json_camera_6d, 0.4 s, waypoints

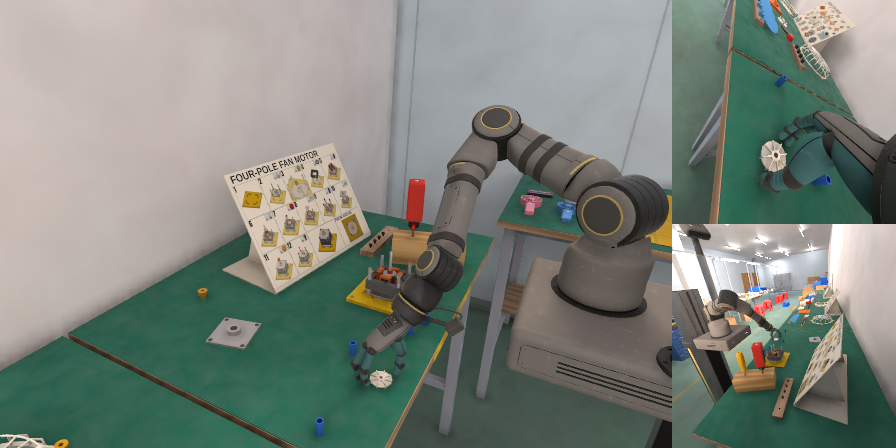R 80 268 796, -1 92 40, -94 13 -31, 50, tips 12 8 105, 20 70 105, 6 70 105. Base. Camera 577, 1 -92 -40
{"arm": {"position": [0.080, 0.268, 0.796], "rotation": [0.339, 0.375, -0.863, -0.941, 0.129, -0.313], "gripper": 0.050, "thumb": [0.012, 0.008, 0.105], "index": [0.020, 0.070, 0.105], "middle": [0.006, 0.070, 0.105]}, "base": [0.000, 0.000, 0.000]}

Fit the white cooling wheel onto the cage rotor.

{"arm": {"position": [0.081, 0.272, 0.797], "rotation": [0.340, 0.372, -0.864, -0.940, 0.123, -0.317], "gripper": 0.048, "thumb": [0.012, 0.011, 0.105], "index": [0.020, 0.067, 0.105], "middle": [0.006, 0.068, 0.105]}, "base": [0.000, 0.000, 0.000]}
